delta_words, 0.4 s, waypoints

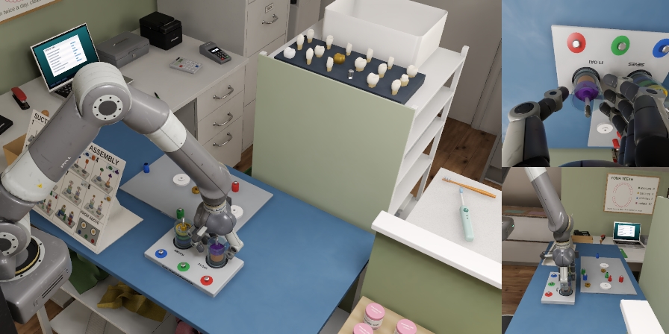R -44 1190 1101, 4 99 10, -83 -2 56, 64, tips 0 -43 176, 30 39 178, 0 45 179, -30 40 178. Base. Camera 1274, 3 63 78, 100 -4 0

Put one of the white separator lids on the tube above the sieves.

R up 3 tipaway 0 open 1t500497500i500503501m500498499r500503500 B500500500
